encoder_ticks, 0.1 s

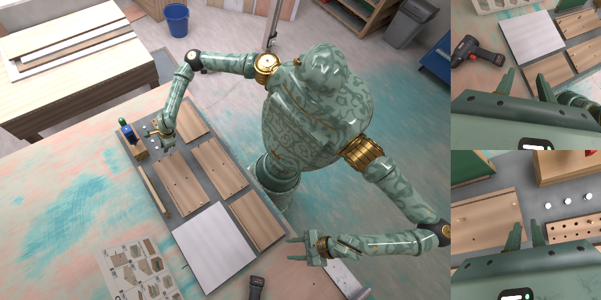R joints 84 59 -102 89 91 -67 61, 528 -379 93, 25 -2 -97, -9 -100 0, 20. L joints -31 81 32 131 101 -60 10, 407 323 246, 49 -42 -77, -64 -77 1, 45. Torso joints 370. Base. Camera 665 216 1183, -30 -33 -89, -78 62 4
2999,2714,889,3064,3083,1290,2740,20,1693,2964,2410,3533,3200,1366,2160,45,370,0,0,2048

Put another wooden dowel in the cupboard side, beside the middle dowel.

2978,2797,907,3047,3110,1322,2618,20,1693,2965,2410,3533,3200,1365,2162,45,370,0,0,2048
